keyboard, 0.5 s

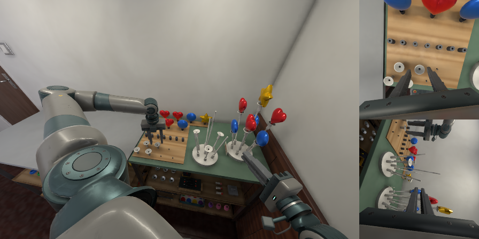R 265 408 283, -21 12 97, -2 -99 12, 9. L -145 575 507, 0 100 0, 100 0 10, 54. Base. Head 46 38. Camera 648, 0 62 79, 100 0 0

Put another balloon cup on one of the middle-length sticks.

L> d2 f26 e1 x10
